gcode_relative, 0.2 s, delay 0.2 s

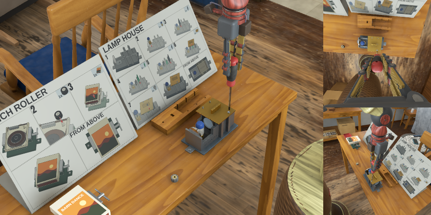R 498 -71 271, 0 0 -100, 18 -98 0, 31. Base. Camera -283 883 1206, 56 -49 -67, -68 -73 -4

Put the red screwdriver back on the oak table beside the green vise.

G91 G1 X-2.2 Y23.1 Z6.3 A-0.1 B-0.1 C18.8 S21.8
